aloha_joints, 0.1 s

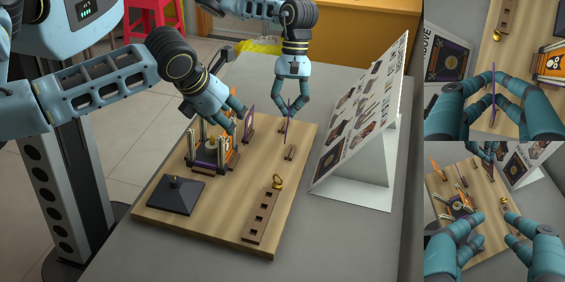R joints 64 62 -63 114 -89 66 -108, 486 -150 283, 23 50 -83, 91 -42 0, 25, tips 19 -20 131, 19 21 131, -19 23 131, -19 -23 131. L joints 51 20 -46 74 -118 87 -131, 562 76 172, 5 -36 -93, -98 -22 3, 0, tips 19 5 131, 19 -8 131, -19 -7 130, -19 6 130. Torso joints 757. Base. Camera 736 -826 798, -30 72 -62, 93 36 -3
[0.891, 0.348, -0.802, 1.296, -2.067, 1.527, -2.289, 0.00, 0.019, 0.005, 0.131, 0.019, -0.008, 0.131, -0.019, -0.007, 0.130, -0.019, 0.006, 0.130, 1.120, 1.088, -1.106, 1.994, -1.559, 1.147, -1.886, 0.22, 0.019, -0.020, 0.131, 0.019, 0.021, 0.131, -0.019, 0.023, 0.131, -0.019, -0.023, 0.131, 0.757, 0.000, 0.000, 0.000]

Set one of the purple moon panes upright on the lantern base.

[0.802, 0.390, -0.795, 1.687, -2.221, 1.598, -1.660, 0.00, 0.019, -0.010, 0.122, 0.019, 0.017, 0.117, -0.019, 0.017, 0.116, -0.019, -0.016, 0.117, 1.120, 1.088, -1.106, 1.993, -1.560, 1.148, -1.886, 0.22, 0.019, -0.020, 0.131, 0.019, 0.021, 0.132, -0.019, 0.023, 0.131, -0.019, -0.023, 0.131, 0.757, 0.000, 0.000, 0.000]
